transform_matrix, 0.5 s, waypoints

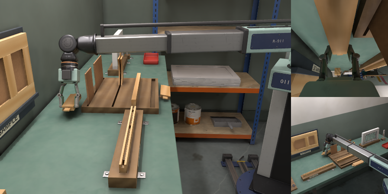R 720 -742 23, 34 22 -92, -55 83 0, 44. Base. Camera 1361 23 441, -78 -50 -38, -54 84 0
matrix: -0.764 -0.551 0.335 0.720 -0.504 0.835 0.222 -0.742 -0.402 0.001 -0.916 0.023; gripper: 0.044
base: 0.000 0.000 0.000

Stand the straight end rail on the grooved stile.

matrix: -0.600 -0.767 0.226 0.718 -0.796 0.599 -0.081 -0.724 -0.074 -0.229 -0.971 0.115; gripper: 0.034
